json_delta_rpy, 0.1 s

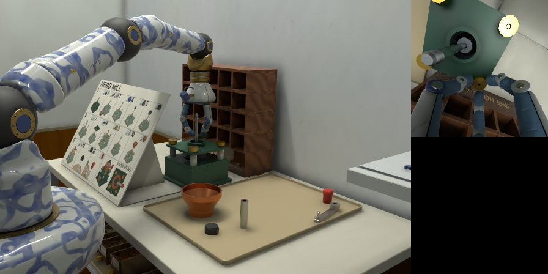R 636 256 947, -2 -3 -100, 6 100 -4, 25, tips 0 -21 146, 17 11 146, -19 10 146. Base. Camera -52 -717 1219, 57 79 -23, 81 -59 1

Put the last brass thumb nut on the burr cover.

{"arm": {"position": {"x": 0.0, "y": 0.4, "z": -0.8}, "rotation": {"roll": 0.4, "pitch": 0.3, "yaw": 11.8}}}
